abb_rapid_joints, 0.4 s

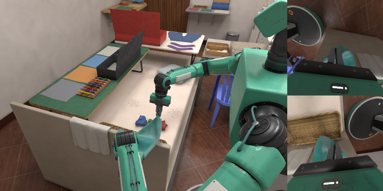R joints 45 47 -61 116 67 -87 -29, 484 -182 382, 0 19 -98, -100 2 0, 4. L joints 49 51 -65 116 70 -84 -32, 490 204 385, 0 -19 -98, 100 -1 1, 4. Torso joints 687. Base. Camera 254 704 1150, 28 -77 -57, -94 -34 0
T_ROB_R: MoveAbsJ [45.2,47.2,-60.7,116.4,66.8,-87.1,-29.3], vmax, fine, tool0;
T_ROB_R: g_MoveTo 4.3;
T_ROB_L: MoveAbsJ [49.1,50.9,-64.9,115.8,69.6,-83.7,-32.4], vmax, fine, tool0;
T_ROB_L: g_MoveTo 4.3;
Set_torso [687.4];
Set_base [0.0,0.0,0.0];

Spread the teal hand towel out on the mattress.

T_ROB_R: MoveAbsJ [48.8,45.6,-60.6,116.1,67.8,-92.1,-27.8], vmax, fine, tool0;
T_ROB_R: g_MoveTo 4.5;
T_ROB_L: MoveAbsJ [52.3,49.6,-64.5,116.0,70.7,-88.6,-30.7], vmax, fine, tool0;
T_ROB_L: g_MoveTo 4.4;
Set_base [0.1,0.2,0.0];
